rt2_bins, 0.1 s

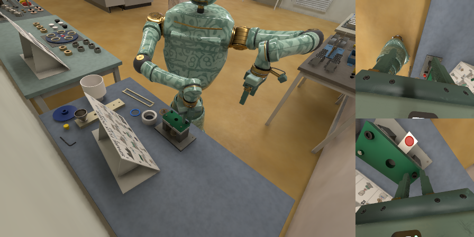R 483 55 143, 0 0 -100, -45 89 0, 24. L 435 300 328, 0 0 -100, 86 -51 0, 81. Base. Camera 1089 104 792, -68 -11 -73, -23 97 7

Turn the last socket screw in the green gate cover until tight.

0 128 128 129 130 128 166 200 128 128 128 128 128 128 66 128 128 128
